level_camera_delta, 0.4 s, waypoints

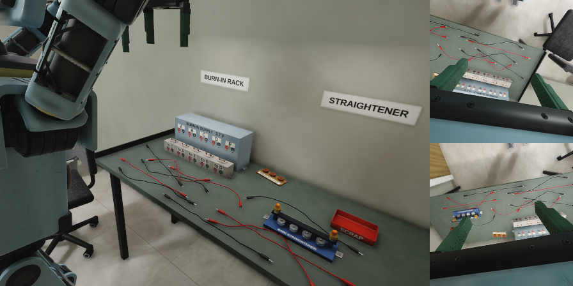R -125 8 662, 0 100 1, -82 0 57, 110. L -346 45 883, 1 100 1, -82 0 57, 110. Base. Camera 641, 3 40 92, 100 -7 0

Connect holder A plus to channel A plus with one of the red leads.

R502503502499500500500 L502504502499500501500 B500500500
